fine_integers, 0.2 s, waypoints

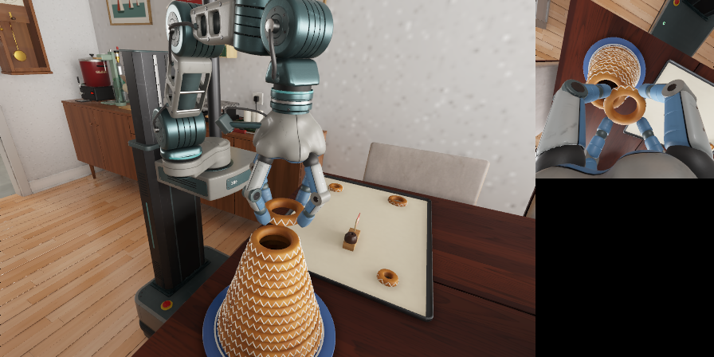R 507 -303 249, 0 1 -100, 28 96 1, 68, tips 0 -43 157, 44 0 157, 0 44 157, -43 0 157. Base. Camera 684 -660 478, -46 78 -41, 85 52 4
50675,-30305,24855,-4481,-31036,-137,6801,0,-4312,15744,4360,0,15750,0,4388,15732,-4348,0,15745,0,0,0

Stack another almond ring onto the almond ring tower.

51218,-33070,24466,-4508,-31065,-53,5296,0,-3959,15662,3785,0,15621,0,3737,15650,-3774,0,15611,14,0,-4
